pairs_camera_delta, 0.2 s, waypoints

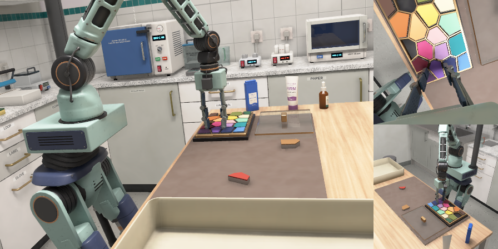R 99 -7 1381, 12 95 28, 93 -1 -38, 47. Base. Camera 447, -12 -95 -27

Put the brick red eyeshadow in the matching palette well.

position x=-1 y=-7 z=-2
